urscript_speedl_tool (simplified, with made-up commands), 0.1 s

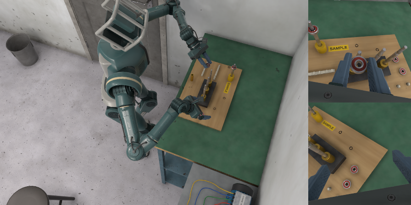R 176 1402 742, 63 72 29, 42 0 -91, 110. L 222 1377 1012, 56 65 -52, -68 1 -73, 28. Base. Camera 1601, -5 87 49, 100 6 0

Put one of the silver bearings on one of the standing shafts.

right: speedl(in_tool([0.000, 0.000, 0.000, 0.00, 0.00, 0.00]), a=5)
right: rq_move(0)
left: speedl(in_tool([0.052, -0.005, 0.074, 0.00, 0.00, 0.00]), a=5)
left: rq_move(255)
set_base([0.000, 0.000, 0.00])
